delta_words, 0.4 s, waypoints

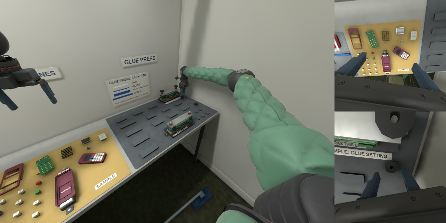R 152 494 983, 0 100 -1, 51 1 86, 51. L -510 227 365, 0 100 0, 92 0 38, 110. Base. Camera 550, 0 59 81, 100 0 0

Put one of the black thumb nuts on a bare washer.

R down 40 away 4 tipaway 0 L right 0 tipaway 0 B500500500
